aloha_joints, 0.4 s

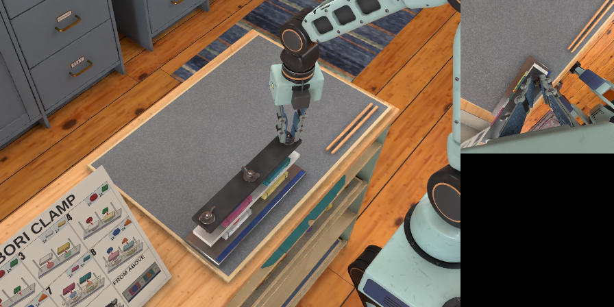R joints 16 14 14 124 -4 43 39, 409 -23 152, 0 0 -100, -63 -78 0, 15. Torso joints 310. Base. Camera -1 648 1064, 40 -47 -79, -75 -66 0
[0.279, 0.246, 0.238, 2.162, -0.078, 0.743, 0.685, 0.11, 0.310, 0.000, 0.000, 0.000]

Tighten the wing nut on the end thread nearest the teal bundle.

[0.280, 0.246, 0.237, 2.158, -0.077, 0.746, 0.692, 0.24, 0.311, 0.000, 0.000, 0.000]
